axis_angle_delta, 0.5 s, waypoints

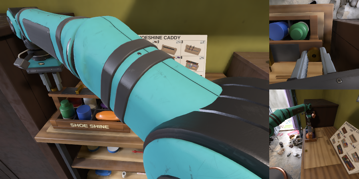R 392 824 961, 0 0 -100, -50 87 0, 27. Camera 98 366 1245, 77 32 -55, 38 -92 -1

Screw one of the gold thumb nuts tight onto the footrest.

position: 0.0 0.0 0.0; rotation: 0.00 0.00 -1.00 65.4; gripper: 0.1
